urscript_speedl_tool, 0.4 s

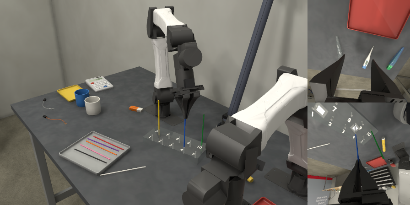R 94 497 842, 10 88 -46, 98 0 21, 3. L 169 547 449, 3 100 4, 62 2 -78, 75. Camera 655, -1 47 88, 100 2 0

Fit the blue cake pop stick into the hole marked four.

speedl(in_tool([0.005, 0.000, 0.012, 0.00, 0.00, 0.00]), a=5) # right
rq_move(255) # right
speedl(in_tool([0.000, 0.000, 0.000, 0.00, 0.00, 0.00]), a=5) # left
rq_move(0) # left
